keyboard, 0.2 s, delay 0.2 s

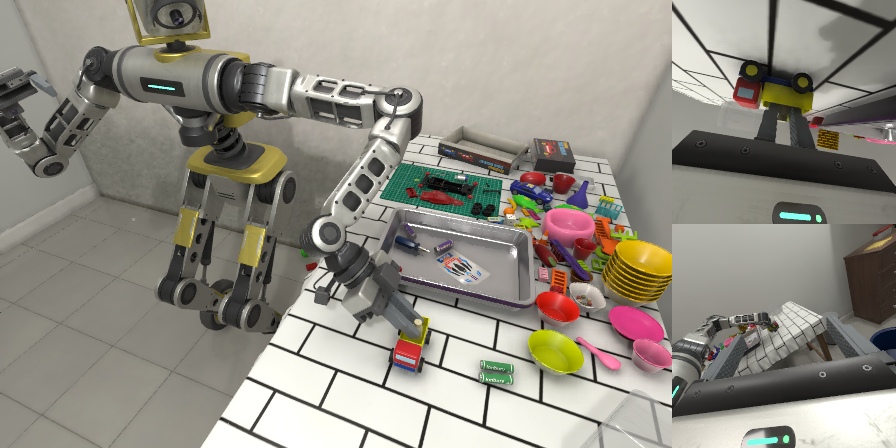R -552 221 653, 77 7 -64, -63 24 -74, 110. L 121 506 413, 70 65 -29, 39 0 92, 17. Camera 552, -1 59 81, 100 1 0

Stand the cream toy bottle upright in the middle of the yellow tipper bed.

L> z15
